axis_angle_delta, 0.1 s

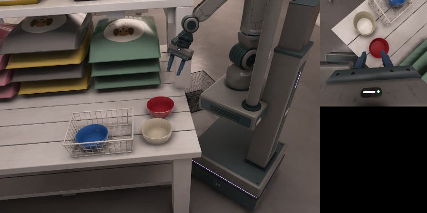R 269 301 841, 13 37 -92, 97 14 19, 44. Camera -380 1130 1441, 53 -59 -61, -76 -65 -4

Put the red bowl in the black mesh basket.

position: 0.0 -0.1 -2.2; rotation: 0.64 -0.45 -0.62 0.1
